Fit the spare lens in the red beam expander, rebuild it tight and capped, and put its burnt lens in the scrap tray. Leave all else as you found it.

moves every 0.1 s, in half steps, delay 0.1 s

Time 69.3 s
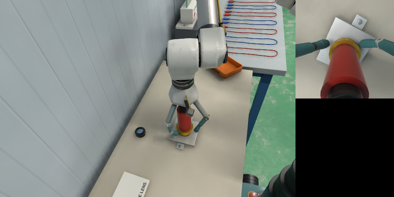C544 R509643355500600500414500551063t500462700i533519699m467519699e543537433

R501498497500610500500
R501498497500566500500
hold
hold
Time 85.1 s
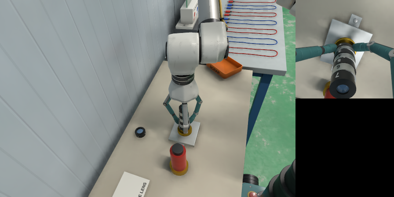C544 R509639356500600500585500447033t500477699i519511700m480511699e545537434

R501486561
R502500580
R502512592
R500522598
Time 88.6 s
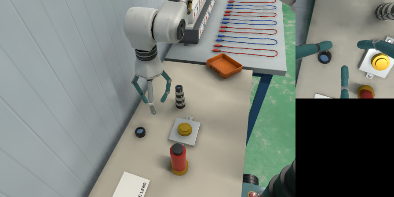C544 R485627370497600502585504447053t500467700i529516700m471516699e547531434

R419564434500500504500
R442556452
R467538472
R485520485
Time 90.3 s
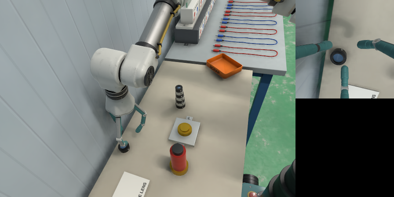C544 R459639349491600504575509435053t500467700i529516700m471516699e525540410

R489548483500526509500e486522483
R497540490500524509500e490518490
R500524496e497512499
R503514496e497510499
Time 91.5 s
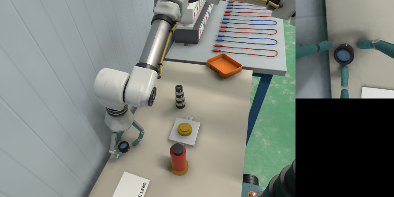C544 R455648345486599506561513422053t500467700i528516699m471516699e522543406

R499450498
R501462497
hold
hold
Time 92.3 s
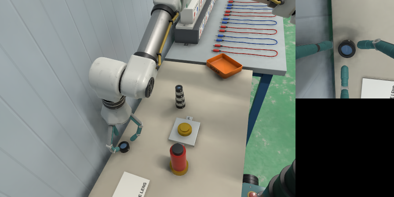C544 R455640345485599506561514422053t500467700i528516700m471516699e523540407

R499534494498510501500
R498546492498514501500e487526489
R498544492499514503500
R501530493499512503500
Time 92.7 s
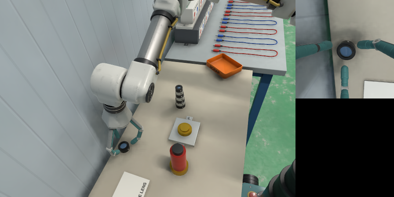C544 R454645345485599506557513419053t500467700i528516700m471516699e522542406

R502514495
hold
hold
hold
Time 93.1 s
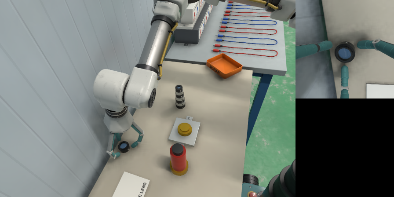C544 R454648344485599506553513416053t500467700i528516699m471516699e522543405

hold
hold
R500500500
R500502500
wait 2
Rt500506500i497497501m504498500
hold
Rt500506500m504498500
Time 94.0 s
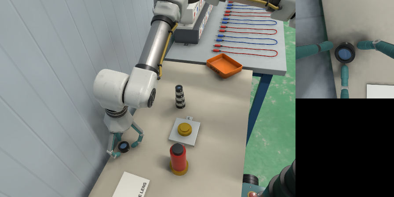C544 R454648344485599506553513416051t500469700i528517699m472516699e522544405

Rt500506500i496497500m504498500
Rt500506500i496497500m504498500
Rt500506500i496498500m504498500
R501500497t500506500i496498500m504497500
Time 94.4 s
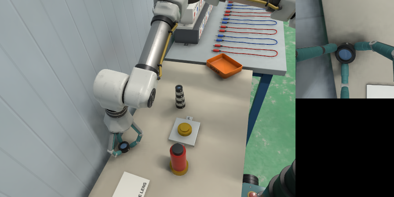C544 R454648344485599506553513416038t500478700i523513699m477513699e522544405

Rt500503499i498499499m502498499
Rt500506498i492496498m508495498
Rt500509496i489494496m511493496
R503494496t500509497i489494497
R503484496
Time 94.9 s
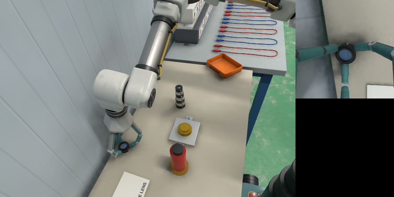C544 R454648344485599506553513416034t500480700i522513699m479513699e522544405

R515476499i491494498
R537472505t500508498
R567470511
R601470519e541462555
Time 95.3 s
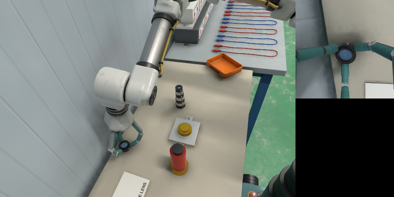C544 R455646344485599506553513416034t500480699i521513699m479513699e523542406

R625470521e550458564
R640470525e558458571
R647474525e562462569
R649474529501500497500
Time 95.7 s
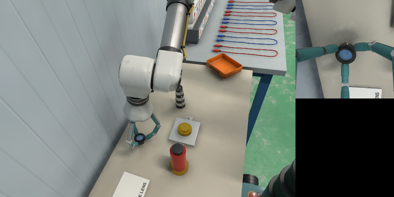C544 R472641348484599506553514417034t500480699i521513699m479513699e530536416

R648476527
R645478524
R627486520502500495500
R600498517502500492500
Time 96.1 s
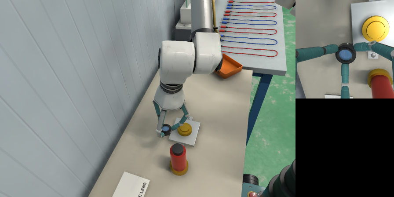C544 R495638352484599506553514417034t500480699i521513699m479513699e539531426

R566504510502500490500
R537506505
Ri490493497
R506500499501500497500
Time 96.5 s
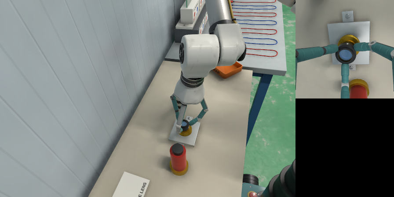C544 R508638355488599507554512417034t500480699i521513699m479513699e544530430

hold
hold
hold
R502502499e503496501
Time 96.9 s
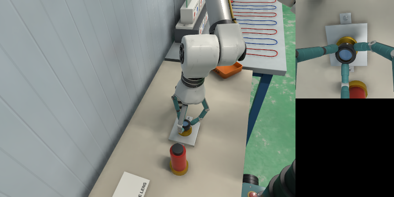C544 R509638355489599507554512417034t500480699i521512699m479513699e544531430

R500504500e503502505
R500508500e502502504
R500510500
R500510500
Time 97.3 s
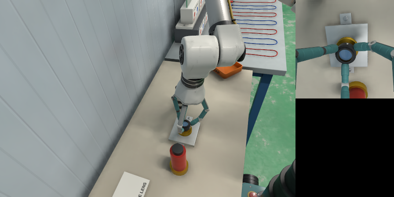C544 R509639355489599507554512417034t500480699i521512699m479513699e543530430

R501510497
R501510497
R501508497
R501506497
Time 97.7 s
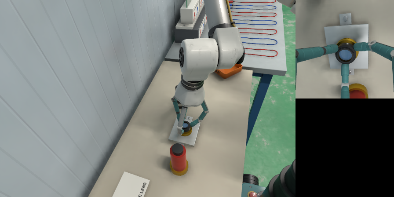C544 R508641356489599507554512417034t500480699i521512699m479513699e543531430

hold
hold
hold
Rt500504499i495497499m505497499
Rt500501500i499500500m500500501
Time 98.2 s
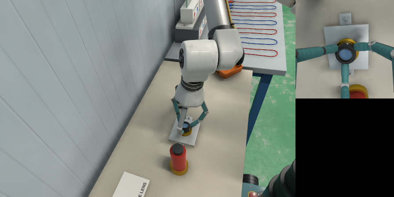C544 R508642356489599507554512417033t500480699i521512699m479513699e543532430

Rt500499500i501501500m499500500
R502496499t500498500i502501500m499501500
R502482499499500498500t500498500i502501500m499501500
R500464500498500496500t500497500i502501500m498501500
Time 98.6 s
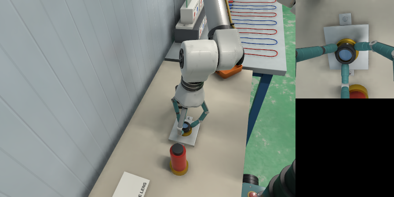C544 R508642356489599507554512417037t500478699i523513699m478514699e543532430

R500436504497500495500t500490500i507504500m493504500
R500414513496500493500t500490500m493503500
R500408534496500493500i504502500m496501500
R501414556496500493500m499500500
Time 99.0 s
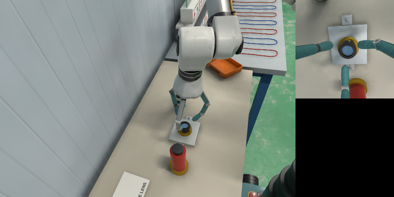C544 R508633357492600505554509416054t500468700i530517699m471517700e546528431

R499434587496500493500t500499500e593488563
R500454609495500491500
R500476623495500491500
R500488623496500493500
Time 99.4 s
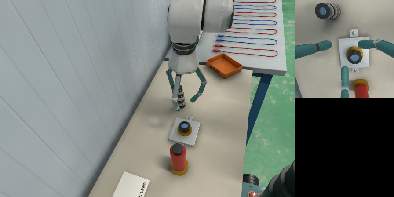C544 R508623368495600503555505416055t500466700i530517699m471517700e559525440

R501498604496500493500
R501502581497500495500e558526537
R501504549e534518520
R500500525501500497500e516508509
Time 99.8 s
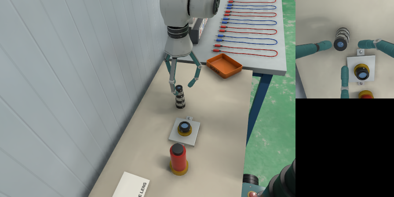C544 R509623386499600500555500416056t500466700i530517699m471517700e572530449

Re507504505
R500498500
hold
hold
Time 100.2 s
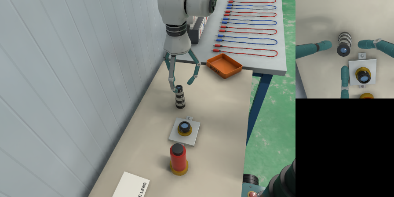C544 R508623388500600500555500416056t500466700i530517699m471517700e574531450

hold
hold
hold
R502496495
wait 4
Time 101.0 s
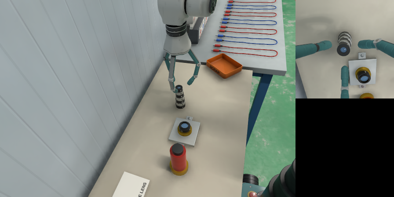C544 R508623388500600500555500416056t500466700i530517699m471517700e573531450

R502516499
R502536499
R502566499
R501586497e484542509
R503592496e484542509
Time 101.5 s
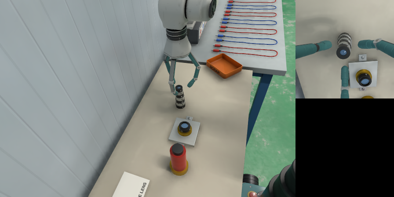C544 R508627388500600500555500416056t500466700i530517699m471517700e572533450

R503586496
R501570497
R501552497
R501532497
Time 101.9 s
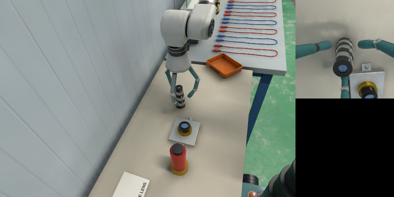C544 R509641388500600500555500416056t500466700i530517699m471517700e569539450

hold
hold
hold
hold
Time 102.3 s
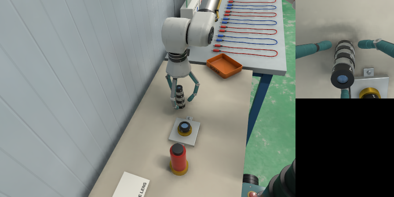C544 R508645388500600500555500416056t500466700i530517699m471517700e568541451

R502498499t500503500i498499500m502498500
Rt500505500i496498500m504497500
Rt500505500i496497500m504497500
Rt500505500i496497500m505498500
Rt500505500i496498500m505498500
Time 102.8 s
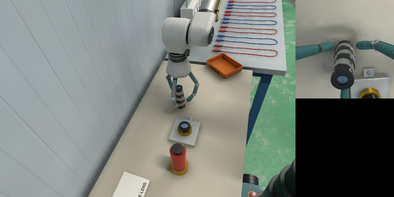C544 R509645388500600500555500416046t500471700i526515699m475514700e568541451

Rt500505500i496498500m505498500
Rt500505500i496498500m504497500
Rt500505500i496498500m504497500
Rt500501500i496498500m500499500
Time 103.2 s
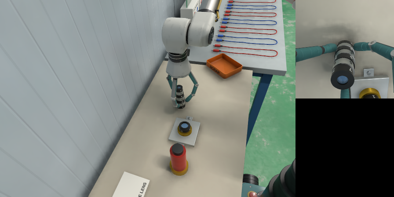C544 R509645388500600500555500416034t500477700i521512699m480512700e568541451

Rt500501500i499500500m501499500
Rt500505498i494497498m507496498
Rt500507498i493496498m509495497
hold
R501490497i493495498
R502480495
R501468488
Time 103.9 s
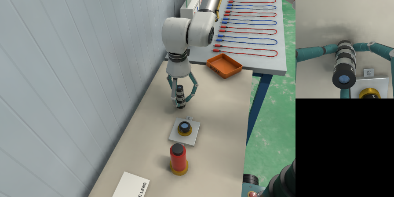C544 R509645388500600500555500416031t500479699i520512699m481511699e568541451

R500462475
R500458454
R501460434t500506498i491495497m508496497e468466474
R502464415t500507498i490495497m509495497
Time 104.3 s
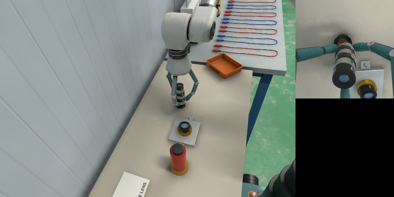C544 R508640386500600500555500416031t500479699i520511699m481511699e567539450

R503470403t500508498i489494497m510494497
R503474396
R501478395
R502486402e439482449
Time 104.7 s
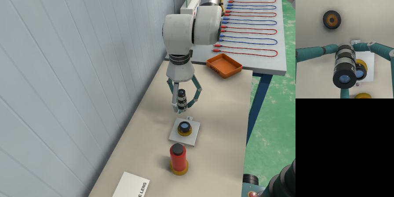C544 R508636372500600500555500416031t500480699i520511699m481511699e558533443

R503492412e448482453
R502500431
R502506449
R502506470
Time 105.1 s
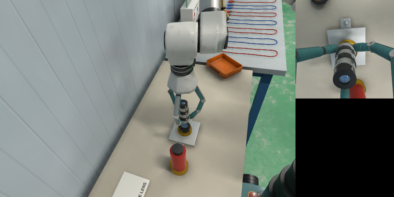C544 R508634358500600501555500416031t500480699i520512699m481511699e549530434

hold
R502500492498500501500
hold
hold
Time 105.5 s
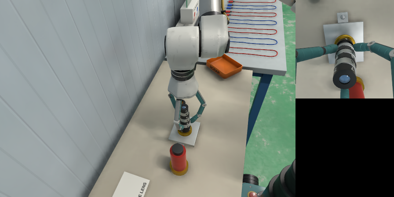C544 R509635355500600500555500416031t500480699i520512699m481511699e546531432

hold
R499500498
R497504499
R497506499
R500508500
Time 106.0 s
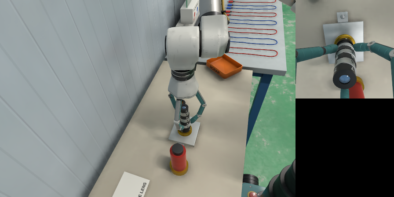C544 R508636355500600500555500416031t500480699i520512699m481511699e546531432

R502508499
R504508498i489493496m511495497
R501508497
R501508497
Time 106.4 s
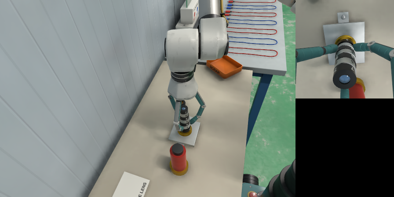C544 R508637355500600500555500416031t500480699i520511699m481511699e546532433

hold
hold
hold
hold
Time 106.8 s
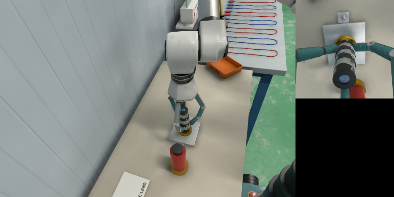C544 R508639355500600500555500416030t500480699i520511699m482511699e545533432

Rt500504499i494497498m505497498
Rt500500501i500500501m501500500
Rt500499500i501500500m499501500
R501496497t500498500i501501500m499501500
R501482497t500498499i502501499m498501499
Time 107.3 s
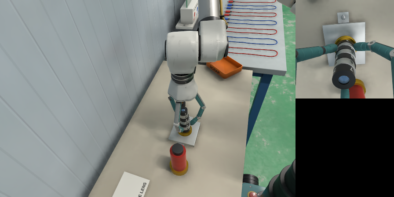C544 R508638355500600500555500416034t500478700i522512700m480512700e545533432

R501460497t500497500i502501500m498501500
R501426497t500491500i507504500m493504500
R503398496t500486500i511506500m488506500e535446502
R500380491t500488500e536438494
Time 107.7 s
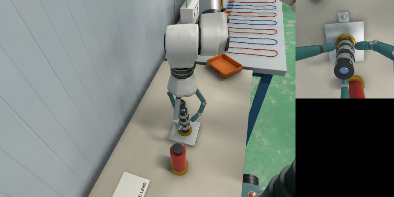C544 R508632355500600500555500416046t500471699i526515700m475515699e547531433

R499378482i505503500m494503500e529436487
R494396463
R487422441
R480458413
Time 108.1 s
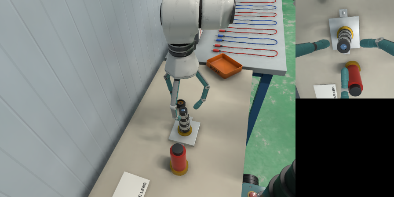C544 R508615352499600500555500416064t500462699i533519699m467519699e551521431

R473490390e431484414
R469514374e418494399
R468530372e418504394
R474534389500500500500e431512410
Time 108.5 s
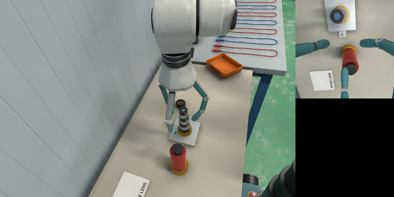C544 R503613337500600500555500416064t500462699i533519700m467519699e542517419

R481534415e448514428
R489524447e469512460
Re485510485
hold
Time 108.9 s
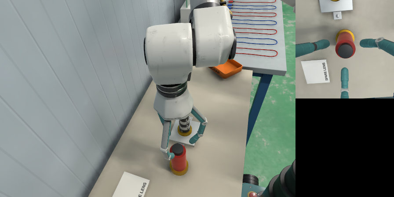C544 R500618324500600500555500416064t500462699i533519700m467519699e532518406

hold
hold
R503516496
R503540496
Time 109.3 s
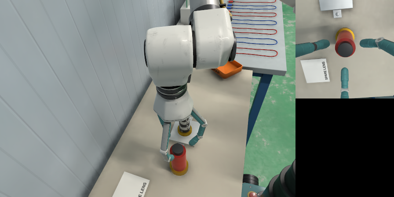C544 R500618323500600500555500416064t500462699i533519700m467519699e532519405

R503574496
R501598497e471546493
R503604496e470550491
R504598498e473546487
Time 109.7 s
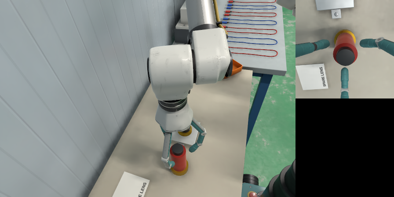C544 R500629323500600500555500416064t500462699i533519700m467519699e529523405

R504580498
R502560499
R501536497
hold
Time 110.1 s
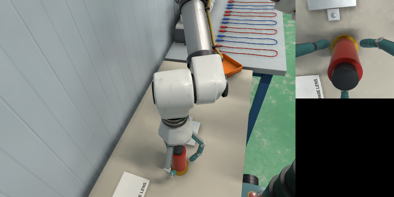C544 R500642323500600500555500416064t500462699i533519700m467519699e525530403

hold
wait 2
Rt500502500i497499500m502499500
Rt500505500i496498500m504498500
Ri496498500
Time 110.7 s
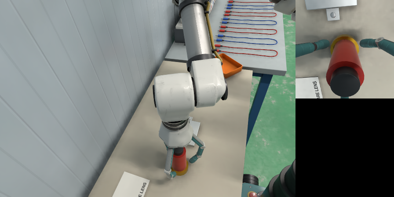C544 R500643323500600500555500416063t500462699i533519700m468519699e524531402

Rt500505500i496497500m504498500
Rt500505500i496497500m504498500
Ri496497500m504498500
Rt500504500i495498500m504498500
